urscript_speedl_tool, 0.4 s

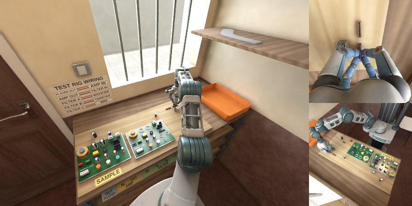R 173 654 771, 0 100 1, 32 -1 95, 11, tips 0 -15 156, 15 0 157, 0 15 157, -15 0 157. Base. Camera 714, 0 65 76, 100 0 0

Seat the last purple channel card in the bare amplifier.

speedl(in_tool([-0.001, -0.001, 0.008, 0.00, 0.00, 0.00]), a=5)
rq_move(255)
set_thumb([0.000, 0.000, 0.000])
set_index([0.000, 0.000, 0.000])
set_middle([0.003, 0.000, 0.001])
set_ring([0.000, 0.000, 0.000])
set_base([0.000, 0.000, 0.000])
